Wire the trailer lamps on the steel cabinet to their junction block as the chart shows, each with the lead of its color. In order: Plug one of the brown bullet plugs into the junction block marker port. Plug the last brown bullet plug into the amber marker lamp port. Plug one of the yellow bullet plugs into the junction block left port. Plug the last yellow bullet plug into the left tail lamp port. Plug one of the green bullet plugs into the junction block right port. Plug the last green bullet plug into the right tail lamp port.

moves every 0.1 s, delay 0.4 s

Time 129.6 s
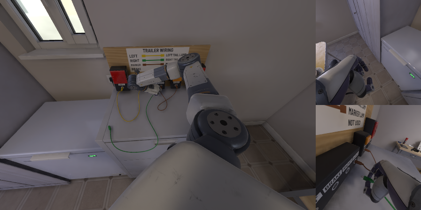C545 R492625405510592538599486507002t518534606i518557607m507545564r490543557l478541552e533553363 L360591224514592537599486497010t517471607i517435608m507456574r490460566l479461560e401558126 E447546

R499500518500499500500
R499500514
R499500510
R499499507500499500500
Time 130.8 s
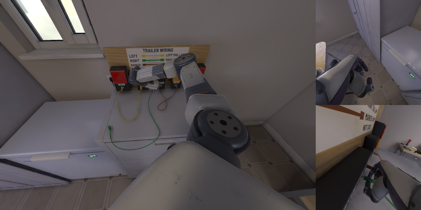C545 R491624417509592537598486510002t517534606i518558607m507545564r490543557l478541552e529553363 L360591224514592537599486497010t517471607i517435608m507456574r490460566l479461560e401558126 E447546

Rt501506497i501493497
Rt501507497
R499501503500501500500t502513494i503488493m500500501
R499501504500503500500t503520488i504482487
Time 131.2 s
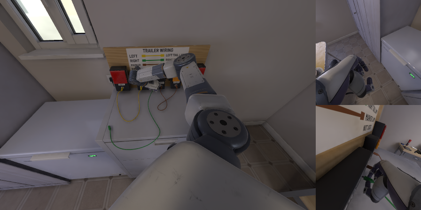C545 R491624418509592537598486510002t517534606i519557607m507545564r490543557l478541552e528553363 L360591224514592537599486497010t517471607i517435608m507456574r490460566l479461560e401558126 E447546

R498501505500504500500i504481487
R498500506500504501500t504520488i505480487m500500499
R498500507500504501500
R498500509500504500500i505480486
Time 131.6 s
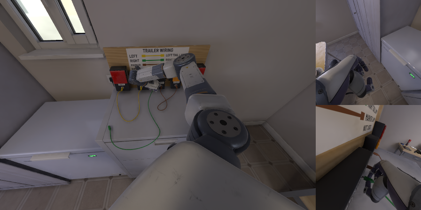C545 R491624418510592537599486509000t517535605i518557607m507545563r490543556l479541551e528554363 L360591224514592537599486497010t517471607i517435608m507456574r490460566l479461560e401558126 E447546

R498501511500504500500
R498501512501503500500
R498502513500501500500
R499501512500498500500
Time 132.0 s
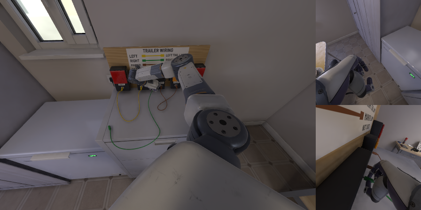C545 R490624420512592537599486503000t516536605i518557608m507545563r490543556l479541551e525554364 L360591224514592537599486497010t517471607i517435608m507456574r490460566l479461560e401558127 E447546

R500501513500495500500
R501501512500493500500
R501501509500495501500
R500501504
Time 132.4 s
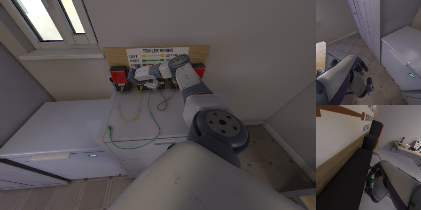C545 R490624422513592536599486501000t515537605i518557608m507545563r490543556l479541551e523555364 L360591225514592537599486497010t517471607i517435608m507456574r490460566l479461560e401558127 E447546

R500501501500501500500
R500501499e499496500
R499501499500501500500
R500500499
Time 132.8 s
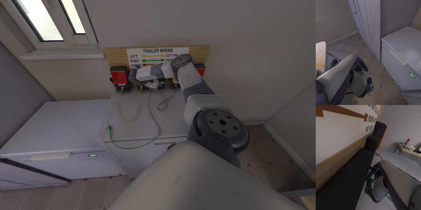C545 R491624422510592538599486508000t514536605i518557608m507545563r490543556l479541551e525554364 L360591225514592537599486497010t517471607i517435608m507456574r490460566l479461560e401558127 E447546

hold
R500500500t503518489i504481488r499500499
Rt502514492i503485491m500501499r499501499l500501499
Rt502509496i502490495r500501499
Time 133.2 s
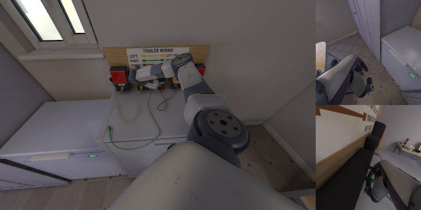C545 R491625420511592538599486506000t516536605i518557608m507545563r490543556l479541551e526553363 L360591224514592537599486497010t517471607i517435608m507456574r490460566l479461560e401558126 E447546

Rt501503498i501496498m500500499r501500500l501500500
Rt500499500i499501500m500499501l500499501
Rt500497500i499503500l500499501
Rt500495500i499504499
Rt501493502i499506499m500499505r500497503l501499504
Rt501496501m500500506r499498506l500499503
Rm500500507r499499504l501499506
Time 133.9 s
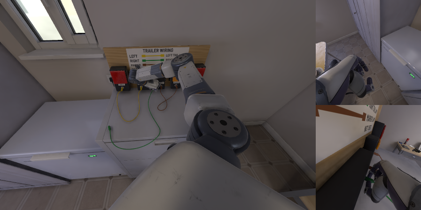C545 R491624420510592538599486506002t516535605i518559608m507545562r491543556l478542551e526553363 L360591224514592537599486497010t517471607i517435608m507456574r490460566l479461560e401558126 E447546

R500499499t501501500m499500506r500500503l500499504
R498493495m499499505r500500502l501499504
R496487488i500499500r500500502
R490483477500498501500m500500502r500500502
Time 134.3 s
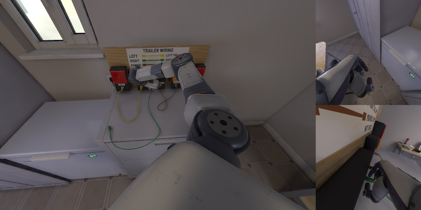C545 R491625420510592538599486506011t516528607i518565607m507544568r490541560l478540554e526553363 L360591224514592537599486497010t517471607i517435608m507456574r490460566l479461560e401558126 E447546

R484483468500496501500r500500502l500500501
R478485459499494502500r500500502
R474489455499493502500r500500502
R471492452499493502500e488492500
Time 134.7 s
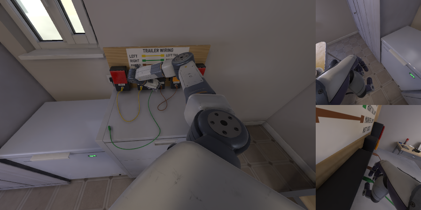C545 R490621416510592538599486506010t517529607i517565607m506543573r490541563l479539559e528551363 L360591224514592537599486497010t517471607i517435608m507456574r490460566l479461560e401558126 E447546

R471495453500494502500e481486499 Le500501500
R470498452500495502500e474482498
R471500452499495501500e471487497
R469499452499495501500e466485495
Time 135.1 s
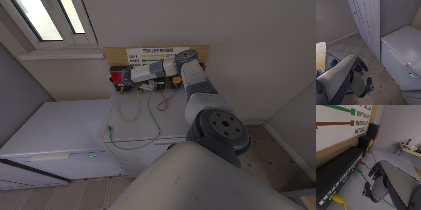C545 R480616400504592538598489515009t517530607i518565607m506543574r490541565l479539559e527549363 L360591224514592537599486497010t517471607i517435608m507456574r490460566l479461560e401557126 E447546

R470501453499495501500e465490494
R470502453499495502500e463491492
R470504453499495502500e460490489
R469505454499494502500e459493487
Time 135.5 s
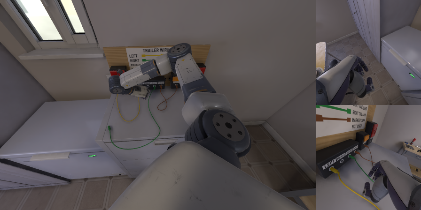C545 R468614380499592538597491523009t517530607i518565607m506543574r490541566l479539559e516542362 L360591224514592537599486497010t517471607i517435608m507456574r490460566l479461560e401558126 E447546

R468506453499494502500e457490483
R469507454499494501500e457494481
R469507454499494502500e459501480
R469510454499494502500e463509481
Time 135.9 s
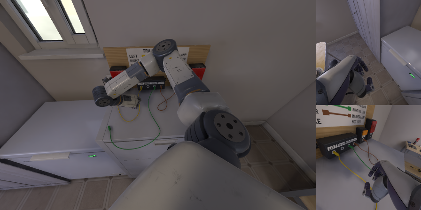C545 R457615363495593538595493529009t517530607i518565607m506543574r490541566l479539559e504539359 L360591224514592537599486497010t517471607i517435608m507456574r490460566l479461560e401558126 E447546

R470512457499493502500e464511479
R474514463498492502500e469511480
R479514471498493502500
R486512482499495502500
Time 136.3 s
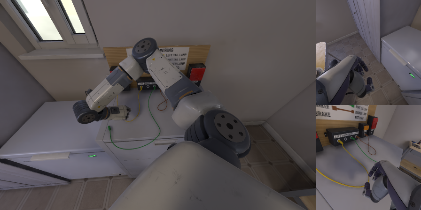C545 R443618342489593536592496538009t517530607i518565607m506543574r490541566l479539559e482539349 L360591224514592537599486497010t517471607i517435608m507456574r490460566l479461560e401558126 E447546

R491510490
R496508496
hold
R500502501
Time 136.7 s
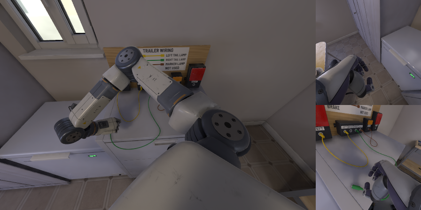C545 R433623329484593533589499546009t517530607i518565607m506543574r490541566l479539559e473542343 L360591224514592537599486497010t517471607i517435608m507456574r490460566l479461560e401558126 E447546

R500501501500499500500
R500500500
hold
hold
